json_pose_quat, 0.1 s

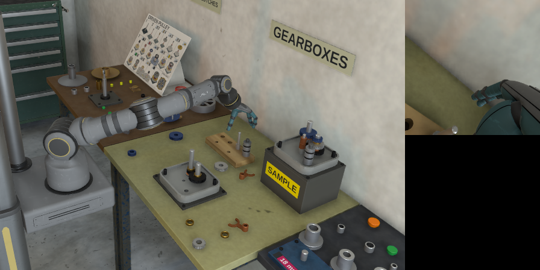R 694 -61 122, 0 0 -100, 98 -18 0, 81, tips 13 -10 103, 20 89 104, 5 90 105. Base. Camera -259 -1198 947, 49 71 -51, 84 -54 6
{"arm": {"position": [0.694, -0.061, 0.122], "rotation": [0.000, 0.767, 0.641, 0.001], "gripper": 0.081, "thumb": [0.013, -0.010, 0.103], "index": [0.020, 0.089, 0.104], "middle": [0.005, 0.090, 0.105]}, "base": [0.000, 0.000, 0.000]}

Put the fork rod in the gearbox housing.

{"arm": {"position": [0.694, -0.060, 0.121], "gripper": 0.073, "thumb": [0.013, -0.002, 0.104], "index": [0.020, 0.078, 0.105], "middle": [0.005, 0.080, 0.105]}}
